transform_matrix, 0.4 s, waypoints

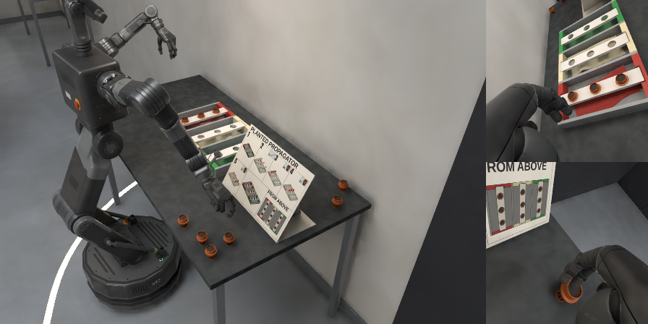R 141 -664 108, 0 1 -100, 23 -97 -1, 52, tips 15 13 124, 24 80 126, 7 81 125, -10 41 66, -21 39 60. L 522 295 333, -1 0 -100, -20 98 0, 72, tips 15 -3 124, 24 -90 126, 6 -90 125, -10 -40 66, -21 -39 60. Base. Camera -545 -1579 1157, 53 61 -59, 76 -65 1
right matrix: 0.973 0.231 0.000 0.141 0.231 -0.973 0.011 -0.664 0.003 -0.010 -1.000 0.108; gripper: 0.052; thumb: 0.015 0.013 0.124; index: 0.024 0.080 0.126; middle: 0.007 0.081 0.125; ring: -0.010 0.041 0.066; little: -0.021 0.039 0.060
left matrix: -0.979 -0.202 -0.006 0.522 -0.202 0.979 0.000 0.295 0.006 0.001 -1.000 0.333; gripper: 0.072; thumb: 0.015 -0.003 0.124; index: 0.024 -0.090 0.126; middle: 0.006 -0.090 0.125; ring: -0.010 -0.040 0.066; little: -0.021 -0.039 0.060
base: 0.000 0.000 0.000

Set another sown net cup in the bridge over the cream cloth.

right matrix: 0.983 0.182 0.002 0.117 0.182 -0.983 0.006 -0.729 0.003 -0.006 -1.000 0.088; thumb: 0.015 0.014 0.124; ring: -0.010 0.041 0.065; little: -0.021 0.039 0.059
left index: 0.024 -0.091 0.126
